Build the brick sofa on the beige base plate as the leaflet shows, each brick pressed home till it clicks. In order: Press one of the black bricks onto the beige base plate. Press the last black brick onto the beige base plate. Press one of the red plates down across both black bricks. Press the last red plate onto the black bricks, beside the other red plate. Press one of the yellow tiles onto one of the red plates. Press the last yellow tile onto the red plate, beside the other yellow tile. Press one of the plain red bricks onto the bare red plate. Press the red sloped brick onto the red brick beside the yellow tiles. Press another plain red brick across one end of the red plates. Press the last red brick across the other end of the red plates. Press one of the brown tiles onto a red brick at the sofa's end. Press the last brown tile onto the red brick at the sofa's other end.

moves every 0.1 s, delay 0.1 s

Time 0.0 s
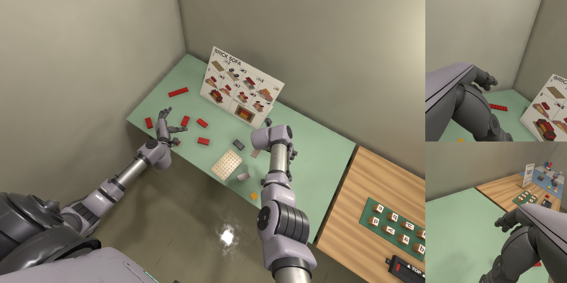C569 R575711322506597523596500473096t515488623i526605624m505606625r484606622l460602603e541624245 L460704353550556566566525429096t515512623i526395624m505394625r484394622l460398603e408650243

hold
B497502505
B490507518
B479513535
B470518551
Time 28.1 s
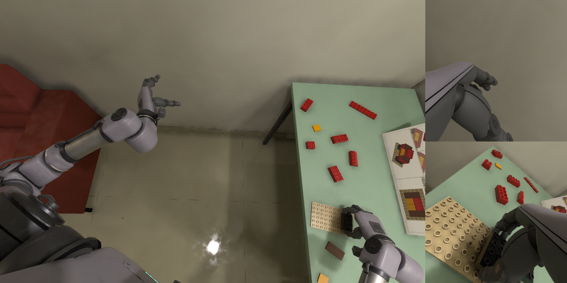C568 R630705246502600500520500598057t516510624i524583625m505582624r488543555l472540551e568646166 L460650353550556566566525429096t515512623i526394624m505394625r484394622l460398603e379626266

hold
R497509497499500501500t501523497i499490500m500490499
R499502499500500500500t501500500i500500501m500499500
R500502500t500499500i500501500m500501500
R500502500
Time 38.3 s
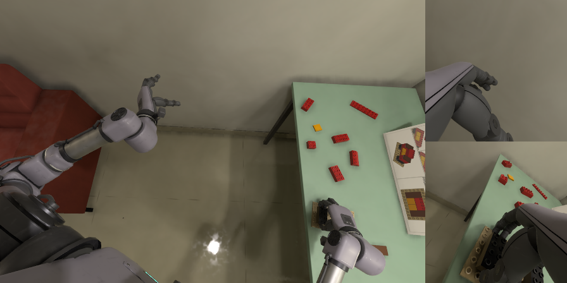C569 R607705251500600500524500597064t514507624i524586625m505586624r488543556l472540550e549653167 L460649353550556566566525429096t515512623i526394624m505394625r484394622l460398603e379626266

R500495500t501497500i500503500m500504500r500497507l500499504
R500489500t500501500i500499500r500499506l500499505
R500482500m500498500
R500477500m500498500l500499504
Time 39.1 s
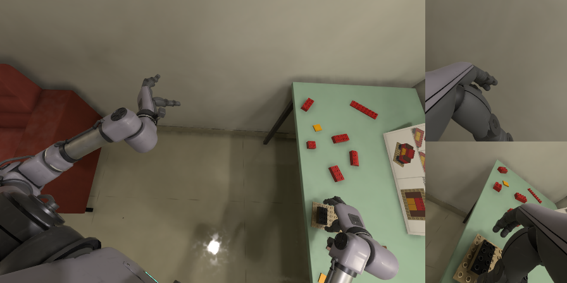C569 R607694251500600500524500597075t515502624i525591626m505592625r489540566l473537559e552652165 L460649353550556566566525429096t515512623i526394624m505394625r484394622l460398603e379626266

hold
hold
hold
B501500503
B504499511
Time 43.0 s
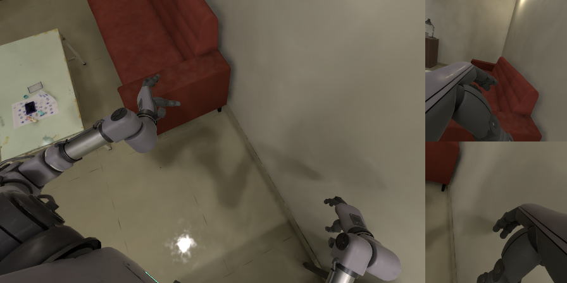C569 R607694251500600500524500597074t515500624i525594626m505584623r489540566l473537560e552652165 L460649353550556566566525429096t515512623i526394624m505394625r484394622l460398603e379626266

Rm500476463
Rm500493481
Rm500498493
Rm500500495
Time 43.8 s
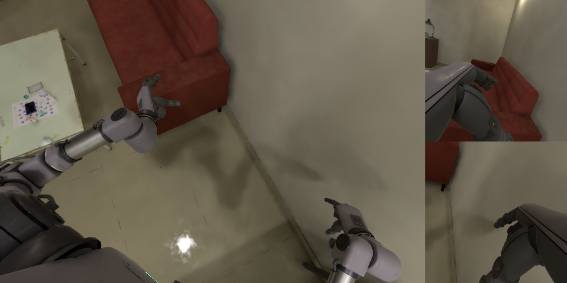C568 R608694250500600500525500597067t515490624i525600626m505543575r489540566l473537560e553652163 L460649353550556566566525429096t515512623i526394624m505394625r484394622l460398603e379626266

R528502459499512497500t500511501i499490497
R532502451499515496500t500510497i499490492
R534501446499516495500t500511491i499490488
R534501445499516495500t500510487i499491487
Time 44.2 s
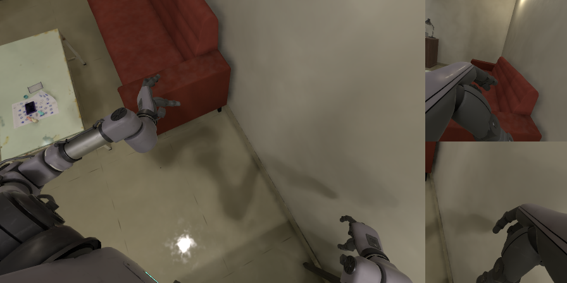C569 R619694234504600498541500591047t515502624i524586623m505543575r489540566l473537560e560644147 L460649353550556566565525429096t515512623i526394624m505394625r484394622l460398603e379626266

R533502446499516496500t500510487i500496493
R531502445498517496500t500506493i500496496
R531502444497517495500t500504496i500496499
R530502443497517496500t500499500i500501500
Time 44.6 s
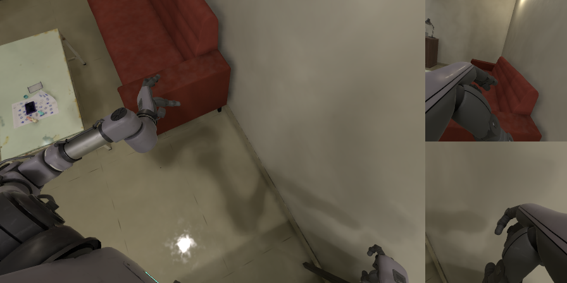C569 R633695210510599495562498579030t515516610i524577611m505543575r489540566l473537560e570627127 L460649353550556566565525429096t515512623i526394624m505394625r484394622l460398603e379626266

R529502443497518496500t500507498i499493498m500500498r500500499l500500499
R527502442497518496500t500503499i500499499m500500499r500500501l500501500
R526502441497519496500i500499500l500500501
R525502441497519497500t500499500m500500501r500500501l500500501
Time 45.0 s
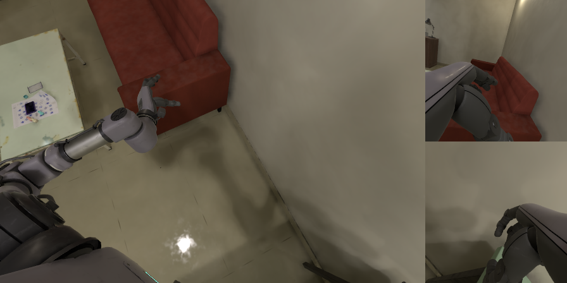C569 R646695186513598487579497561023t515520608i523572609m505543573r489540565l473538559e579608118 L460649353550556566565525429096t515512623i526394624m505394625r484394622l460398603e379626266

R525502441496519497500
R523502439496519497500
R522501439496519497500
R520501439495519497500
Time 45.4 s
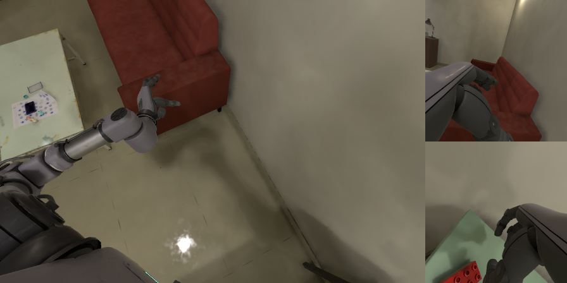C569 R657696160513597479593496537025t515519608i523574610m505543574r489540566l473538560e586596117 L460649353550556566566525429096t515512623i526394624m505394625r484394622l460398603e379626266

R518502439495520498500
R517502438495520498500
R515502439494519498500
R513502438494519499500
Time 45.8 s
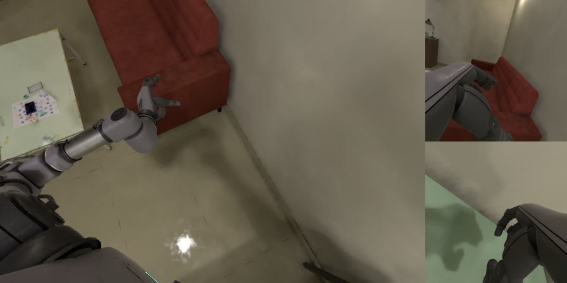C569 R665697134509595469599494510025t515519608i523574610m505543574r489540566l473538560e586594117 L460649353550556566566525429096t515512623i526394624m505394625r484394622l460398603e379626266

R511502440495519500500
R510502446495517500500
R507503455495514500500
R503503468496511500500
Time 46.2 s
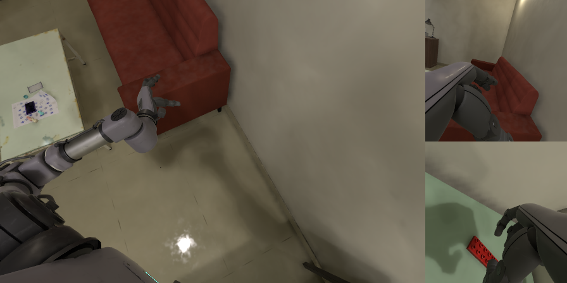C569 R670697108500592461598493484025t515519608i523574610m505543574r489540566l473538560e583602118 L460649353550556566566525429096t515512623i526394624m505394625r484394622l460398603e379626266

R501502480498507500500
R501501490
hold
hold
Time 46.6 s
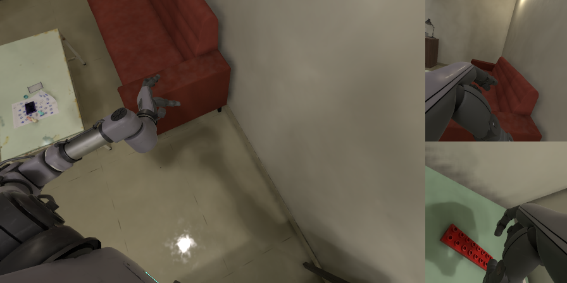C569 R671698097495591458596492473025t515519608i523574610m505543574r489540566l473538560e582608121 L460649353550556566566525429096t515512623i526394624m505394625r484394622l460398603e379626266

hold
R501510499499501499500
R502521499
R501528501
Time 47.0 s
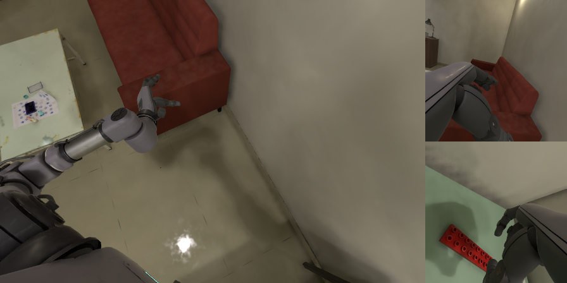C569 R672699097496590458596492473025t515519608i523574610m505543574r489540566l473538560e582611122 L460650353550556566566525429096t515512623i526394624m505394625r484394622l460398603e379626266

R501526501
R501520500
R500514501
R499508501
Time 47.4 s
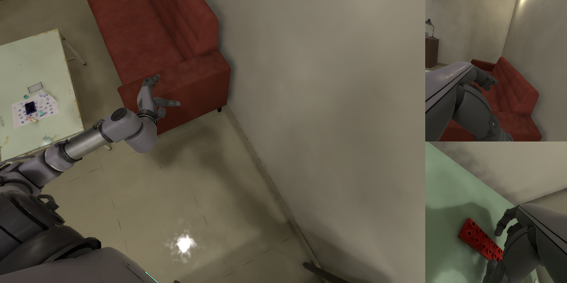C569 R672709097496591458596492472025t515519608i523574610m505543574r489540566l473538560e582625135 L460649353550556566566525429096t515512623i526394624m505394625r484394622l460398603e379626266

hold
hold
hold
Rt501504501i500497500
Rt501506501i500495500
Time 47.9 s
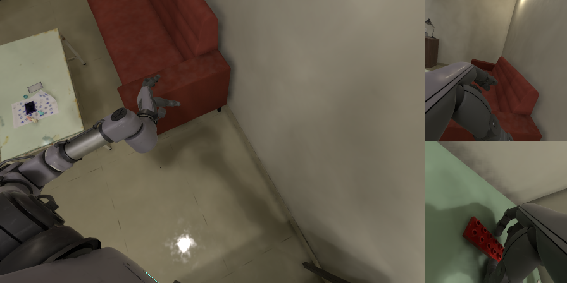C569 R672711097496590457596491473024t515519608i523573609m505543574r489540566l473538560e582626138 L460650353550556566566525429096t515512623i526394624m505394625r484394622l460398603e379626266

hold
Ri500495500
Ri500496500
Ri500496500
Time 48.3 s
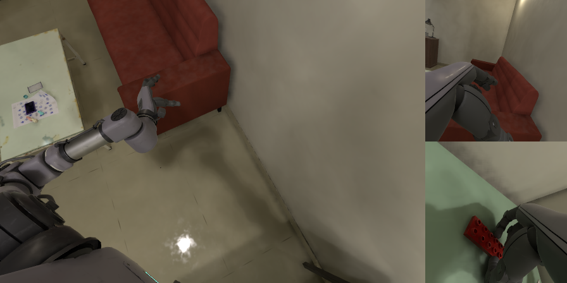C569 R672711097496590457596491473017t515524608i523568609m505543574r489540566l473538560e582626138 L460650353550556566566525429096t515512623i526394624m505394625r484394622l460398603e379626266

Rt501498500i500499500
Rt501501499i500498499m500500498r500501498l500500498
R499496500i500498499m500500497r500500497
R499486500t501503499i500496499m500500497r500500497l500500497
R499477503500499500500t501503500m500500497r500500497
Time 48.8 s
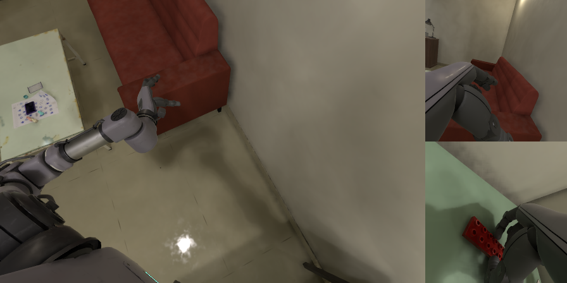C568 R672710097496590458596491472015t515525608i523566609m505544572r489540564l473538558e582626137 L460649353550556566566525429096t515512623i526394624m505394625r484394622l460398603e379626266

R498473512500496500500t500502500i500497500m500500497r500500497l500500498
R495477528500492500500t500503499m500500497r500500497l500500498
R491484545500488501500t500504499i500496499m500500497r500500497l500500498
R487490557500484501500t500504499i500495498m500500497r500501498l500500498
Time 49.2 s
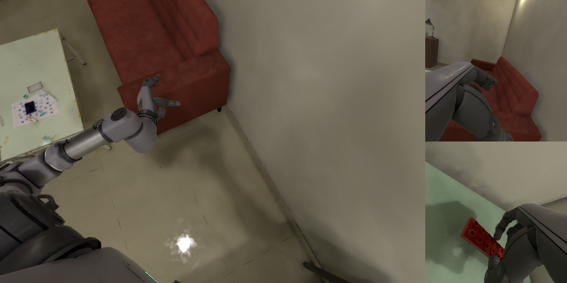C569 R671700105500590457598491481014t515525608i523566610m505544568r489540561l473538556e580612122 L460649353550556566566525429096t515512623i526394624m505394625r484394622l460398603e379626266

R487494561501483501500m500500497r500501498l500501498
R488497556501484500500m500501498
R490499548501486500500r500501498l500501499
R492501538501489500500
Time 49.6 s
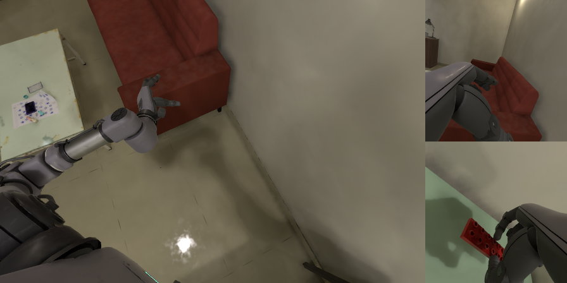C569 R666697129510590458600491504015t515525608i523565610m505544565r488541558l473539553e582603117 L460649353550556566566525429096t515512623i526394624m505394625r484394622l460398603e379626266

R495501526500492501500l500501499
R498501514500496500500t500502499i500497498m500500501r500500501
Rm500499502r500500502l500500501
R500500501
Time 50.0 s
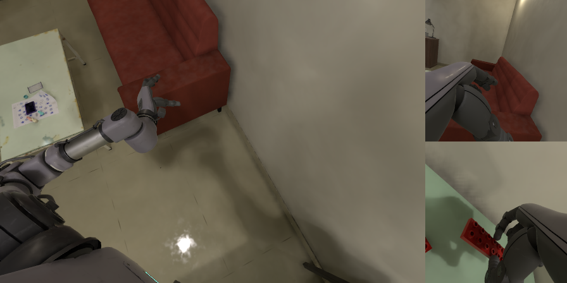C569 R664698139514590459599491513015t515525608i523565610m505544565r488542558l472540552e580605117 L460649353550556566566525429096t515512623i526394624m505394625r484394622l460398603e379626266

Ri500496499m500500502r500499502l500499502
hold
B499501498
B498502492
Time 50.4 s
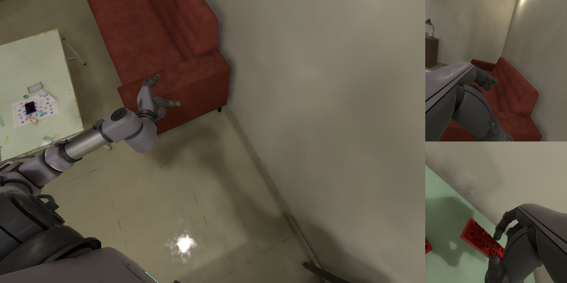C569 R664697139514590459599491513015t515525608i523565610m505544568r488541560l473539554e580605117 L460649353550556566566525429096t515512623i526394624m505394625r484394622l460398603e379626266

B496504484
B494506476
B492508468
B490510460
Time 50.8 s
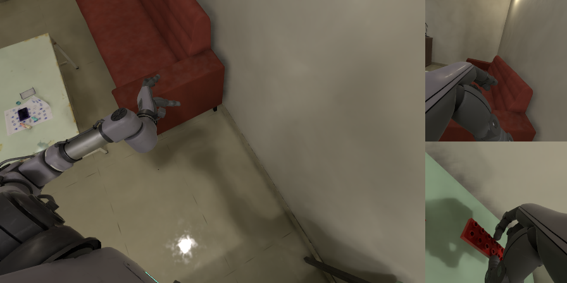C569 R664697139514590459599491513015t515525608i523565610m505544568r488541560l473539555e582605118 L460649353550556566566525429096t515512623i526394624m505394625r484394622l460398603e379626265

B488512452
B487514445
B486515440
B484517434
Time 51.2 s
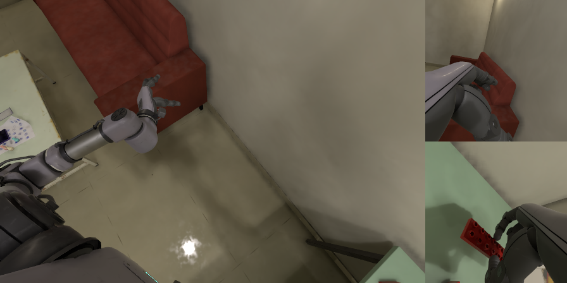C569 R664697139514590459599491513015t515525608i523565610m505544568r488541560l473539555e583605120 L460650353550556566566525429096t515512623i526394624m505394625r484394622l460398603e379626264

B482519427
B482520423
B481521420
B481521419
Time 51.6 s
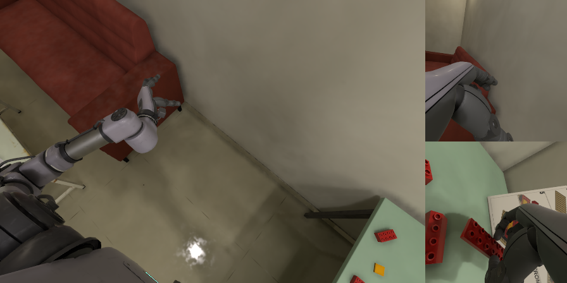C569 R664697139514590459599491513015t515525608i523565610m505544568r488541560l473539555e584605121 L460650353550556566566525429096t515512623i526394624m505394625r484394622l460398603e379626263

B481522418
B480522417
B480522417
B481521417
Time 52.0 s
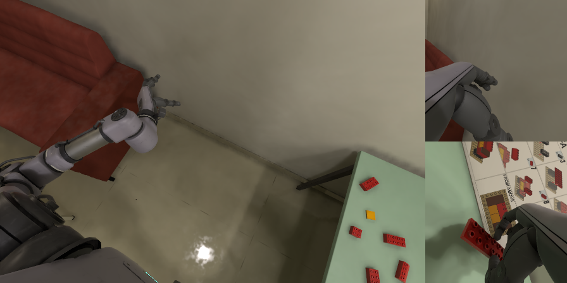C569 R664698139514590460599491513015t515525608i523565610m505544568r488541560l473539555e585605121 L460649353550556566566525429096t515512623i526394624m505394625r484394622l460398603e379626263

B481521418
B481521421
B482520423
B483518430
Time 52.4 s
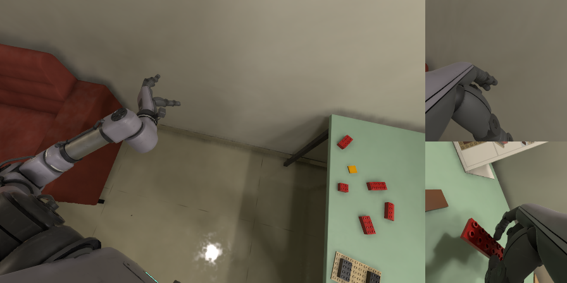C569 R664697139514590460599491513015t515525608i523565610m505544568r488541560l473539555e584605120 L460649353550556566566525429096t515512623i526394624m505394625r484394622l460398603e379626264

B484517434
B486516440
B487514444
B488512452
